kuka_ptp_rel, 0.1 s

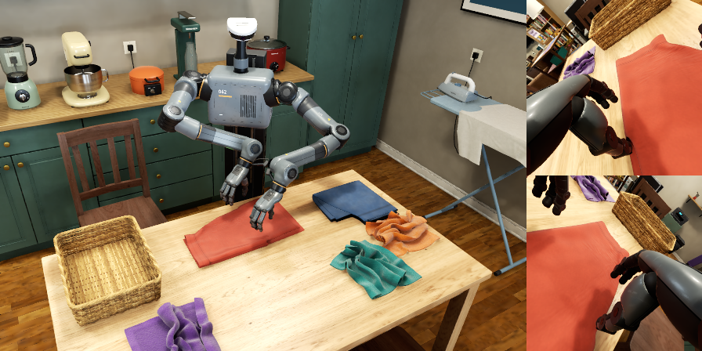R joints 82 22 -101 115 52 -99 150, 429 53 856, 1 -1 -100, 82 -57 1, 71, tips 17 3 123, 28 90 125, 6 90 124, -16 90 121. L joints 27 60 -43 112 52 -51 14, 571 182 857, 1 0 -100, -80 60 -1, 71, tips 16 -3 124, 28 -90 125, 6 -90 124, -16 -90 121. Torso joints 656. Base. Camera 1935 328 1915, -85 -9 -53, -13 99 3

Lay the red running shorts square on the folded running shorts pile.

R: PTP_REL {A1 -0.87, A2 -1.46, A3 0.69, A4 -1.88, A5 1.20, A6 -1.30, A7 1.97}
R: GRIP(70.9)
L: PTP_REL {A1 0.83, A2 -0.19, A3 -0.65, A4 -1.24, A5 2.68, A6 0.68, A7 -4.06}
L: GRIP(70.4)
